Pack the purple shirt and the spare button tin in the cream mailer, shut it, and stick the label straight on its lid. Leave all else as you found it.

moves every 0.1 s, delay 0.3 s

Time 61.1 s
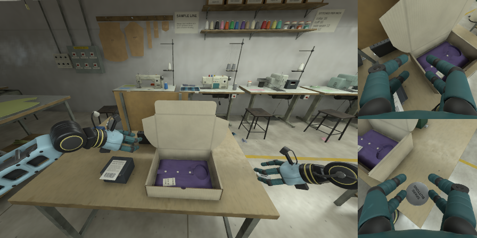C528 R587609335459569559585505553039t519472631i519528631m481529631r481471631e627557229 L452581352549558565579501439031t519523631i519476631m481476631r481524631e378572260

R453493512502503500500 L501469522512510494500t500503501i500499501m500499501r500502501
R454493513502503499500 L502470522511510495500
R454494514502504499500 L503472523511511495500t500503501
R455495514502504498500 L504474524510511496500
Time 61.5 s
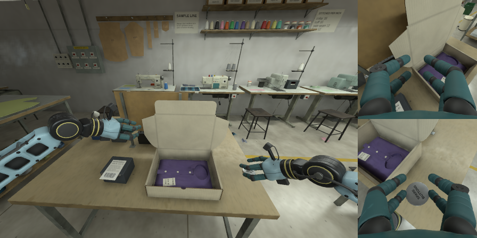C528 R572607339459568561585505552039t519472631i519528631m481529631r481471631e627564235 L452570359560545566572504431021t519519630i519481630m481481630r481518630e379573263

R456497514502504498500 L504476525510512497500
R457498514502503497500 L505479527509512498500
R458499514501503498500 L506482528507513499500
R458500514501502498500 L508485530506513501500
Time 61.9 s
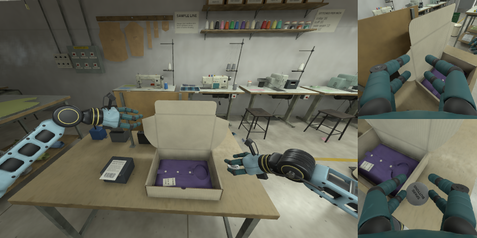C528 R557606343462568563587503549039t519472631i519528631m481529631r481471631e624576246 L453561367570535562564509423027t519522631i519478631m481479631r481522631e384576270

R457501513501501498500 L509490531504513503500
R457503513500501497500 L510495530502513504500
R456503513500500497500 L510499529501513506500
R455504513499499498500 L509502525499511506500
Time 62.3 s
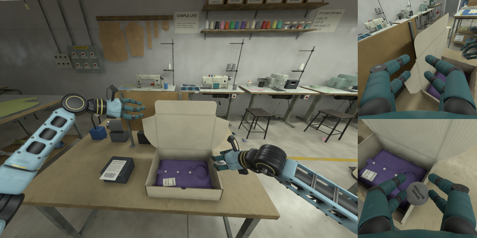C528 R542606349466568565589500546039t519472631i519528631m481529631r481471631e614587261 L456555378580530552550515415027t519522631i519478631m481479631r481522631e396576285

R453505512499497498500 L507502516499508505500
R453507511498495499500
R453507510498494499500
R454507509498493500500 L500499499
